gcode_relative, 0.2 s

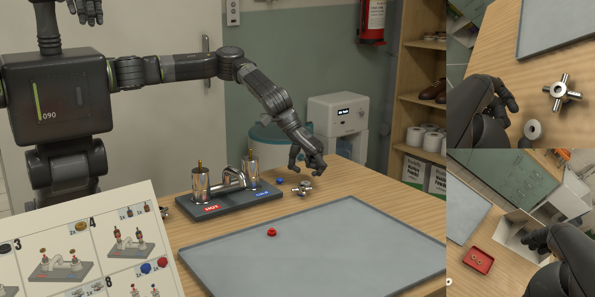R 435 39 1341, 0 0 -100, 100 0 0, 96, tips 15 -12 123, 21 106 124, 4 106 125, -13 107 122, -28 104 102. L 502 566 880, 0 0 -100, -89 -45 0, 21, tips 16 -22 107, 17 -72 107, 6 -43 74, -10 -40 66, -21 -39 60. Camera 1453 -177 1402, -84 43 -34, 46 88 -4

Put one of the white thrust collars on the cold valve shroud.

T2 G91 G1 X-0.5 Y0.8 Z-18.3 A0.0 B-0.2 C0.0 S20.5
